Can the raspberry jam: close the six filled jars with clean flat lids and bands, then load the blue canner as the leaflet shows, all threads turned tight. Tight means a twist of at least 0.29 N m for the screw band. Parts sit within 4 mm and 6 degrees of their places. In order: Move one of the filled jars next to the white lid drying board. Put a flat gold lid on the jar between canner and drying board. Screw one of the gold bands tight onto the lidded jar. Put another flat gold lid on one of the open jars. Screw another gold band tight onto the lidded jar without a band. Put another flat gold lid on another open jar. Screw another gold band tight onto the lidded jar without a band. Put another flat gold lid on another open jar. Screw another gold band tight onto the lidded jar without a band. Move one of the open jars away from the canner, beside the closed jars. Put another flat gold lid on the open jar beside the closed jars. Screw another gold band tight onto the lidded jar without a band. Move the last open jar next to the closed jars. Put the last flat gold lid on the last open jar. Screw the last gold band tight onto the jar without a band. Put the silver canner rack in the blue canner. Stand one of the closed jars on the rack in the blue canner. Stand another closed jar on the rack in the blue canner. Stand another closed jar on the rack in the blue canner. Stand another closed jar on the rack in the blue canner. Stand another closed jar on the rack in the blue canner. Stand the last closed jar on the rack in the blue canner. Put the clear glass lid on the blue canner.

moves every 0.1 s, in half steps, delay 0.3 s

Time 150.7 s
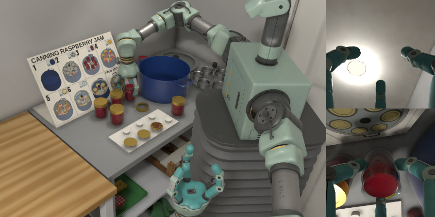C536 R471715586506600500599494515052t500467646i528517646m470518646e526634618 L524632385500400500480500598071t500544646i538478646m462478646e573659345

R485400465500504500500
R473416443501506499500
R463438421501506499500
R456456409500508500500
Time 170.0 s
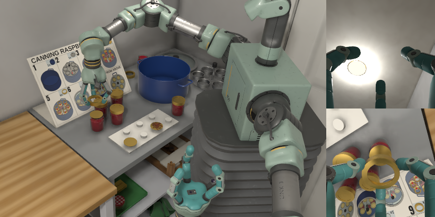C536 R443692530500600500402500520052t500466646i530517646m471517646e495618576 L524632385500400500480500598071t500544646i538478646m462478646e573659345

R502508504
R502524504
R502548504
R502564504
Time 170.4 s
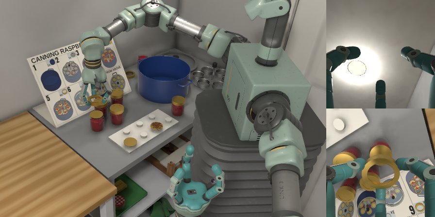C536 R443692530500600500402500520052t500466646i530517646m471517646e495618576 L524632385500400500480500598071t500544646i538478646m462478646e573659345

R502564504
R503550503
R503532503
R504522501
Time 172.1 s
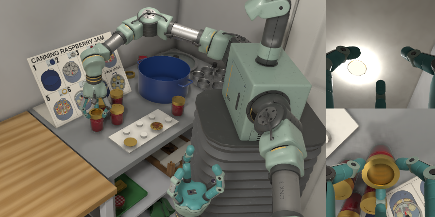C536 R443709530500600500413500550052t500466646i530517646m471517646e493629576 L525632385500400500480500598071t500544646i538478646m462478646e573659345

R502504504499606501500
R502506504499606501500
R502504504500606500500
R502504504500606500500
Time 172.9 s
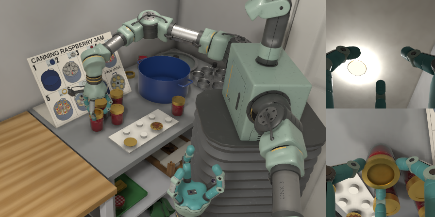C536 R442709530499600500525500597052t500466646i530517646m471517646e493632577 L524632385500400500480500598071t500544646i538478646m462478646e573659345

R502506504500606500500
R503504505500606500500
R503504505500606500500
R503504503500606500500
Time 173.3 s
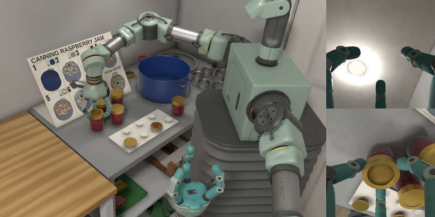C536 R442709530499600500579500561052t500466646i530517646m471517646e493634577 L524632385500400500480500598071t500544646i538478646m462478646e573659345

R503506503500606500500
R503504503500606500500
R503504503500606500500
R503504503500606500500
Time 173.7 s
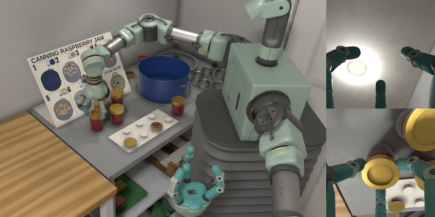C536 R442709530499600500600500509052t500466646i530517646m471517646e493635578 L524632385500400500480500598071t500544646i538478646m462478646e573659345

R503506503500606500500
R504506504500606500500
R503504503500606500500
R503504503500606500500
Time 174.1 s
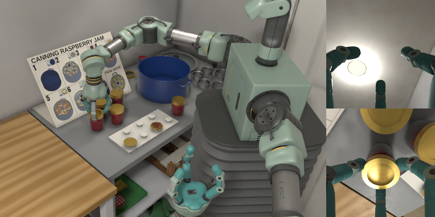C536 R442710530500600501584501446052t500466646i530517646m471517646e493638578 L524632385500400500480500598071t500544646i538478646m462478646e573659345

R503504503500606500500
R503506503500606500500
R503506503500600500500
R503504503500588500500
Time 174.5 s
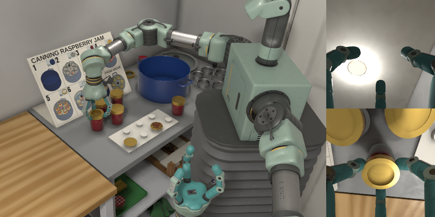C536 R442710530500600501534501406052t500466646i530517646m471517646e493640578 L524632385500400500480500598071t500544646i538478646m462478646e573659345

R503504503500566500500
R503504503500538500500
hold
hold
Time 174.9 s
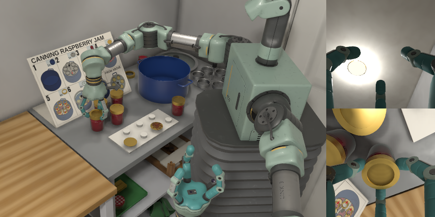C536 R443710530500600500468500405052t500466646i530517646m471517646e493644579 L525632385500400500480500598071t500544646i538478646m462478646e573659345

hold
R503486503
R504466501500496500500t500516495i478490491m520489492
R511436491500478500500
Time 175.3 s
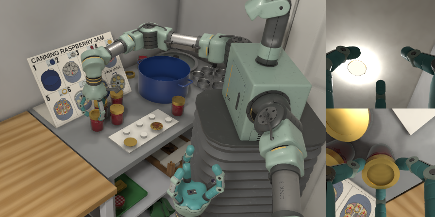C536 R443710530500600500458500409052t500466646i530517646m471517646e493644579 L525632385500400500480500598071t500544646i538478646m462478646e573659345

R523410478499456501500
R538394461500430500500t500515495i479490492m520489493
R547388451500410500500m520490493
R547394448500398500500t500514496i480490492
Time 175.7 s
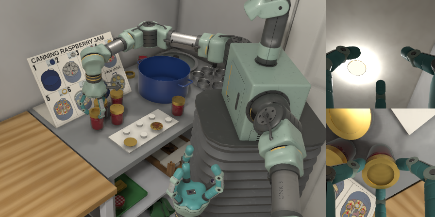C536 R443706530500600500461501408052t500466646i529518646m470517646e493641579 L524632385500400500480500598071t500544646i538478646m462478646e573659345

R545404449500396500500
R543412452500394500500
R543416455501394499500
R540420458501394499500
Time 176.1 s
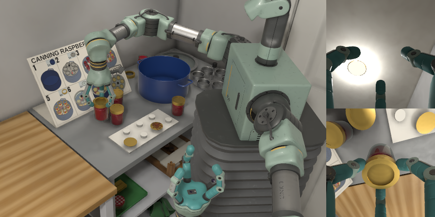C536 R450687521500600500511500401052t500466646i529518646m470517646e493628577 L525632385500400500480500598071t500544646i538478646m462478646e573659345

R540424458500396500500
R539426460499396499500
R538428461499396499500
R538430461500394500500
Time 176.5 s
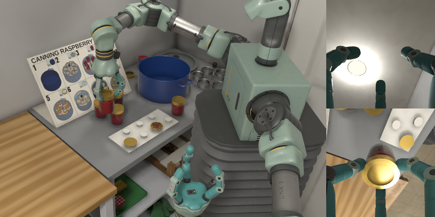C536 R457672513500600501570501429052t500466646i529518646m470517646e494616573 L524632385500400500480500598071t500544646i538478646m462478646e573659345

R538430461500394500500 L502500504
R538430461500394500500 L498508514500504500500
R538430461500396500500 L493518529500508500500
R538432461500396500500i481489493 L482522559500514500500
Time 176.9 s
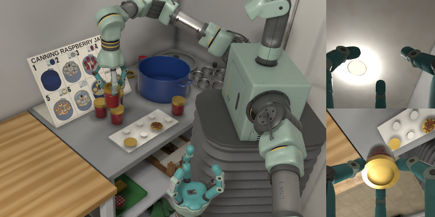C536 R464658504500600500600500495052t500466646i529518646m470517646e497603566 L524632385500400500480500598071t500544646i538478646m462478646e573659345

R539430460500394500500 L471520589500518500500
R539430460499394499500 L461512618500524500500e399550544
R542428460499394499500 L455504637499528499500e383546556
R540428458500396500500 L452498646497530500500e372538568
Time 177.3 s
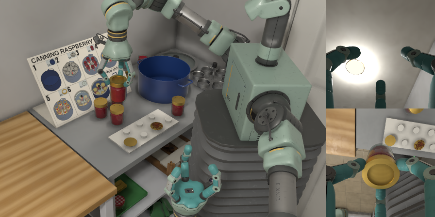C536 R471646496499600500582500557052t500466646i529518646m470517646e500594560 L522635391500400500486500599071t500544646i538478646m462478646e566666348

R544426457500396500500 L452498646497530500500e371536580
R546422452500396500500 L452498646497530500500e372530592
R550418448500394500500 L451496644499528499500e378526603
R554414443500394500500 L452496646499528499500e384518611
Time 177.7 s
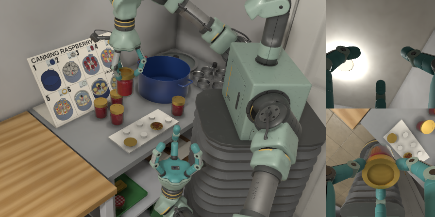C536 R477635489500600500537500593052t500466646i529518646m470517646e503587554 L515637412500400499500499600071t500544646i538478646m462478646e550672356

R556410440500396500500 L452494646499530499500e392512620
R554416443500410500500 L452492646497530500500e400504626
R548430449500428500500 L452486640497528500500e410494627
R538452461499452499500 L461464615499524499500e425472602
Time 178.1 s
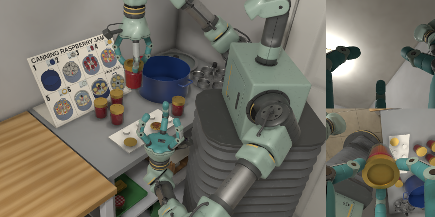C536 R486619478500600500465500594052t500466646i529518646m470517646e511575541 L504637441500400499521499598071t500544646i538478646m462478646e523678380

R527474476499470499500 L472442582499518499500
R515488489 L485436546499510499500
L495442520
L502464504t500496500i495503500m505503500
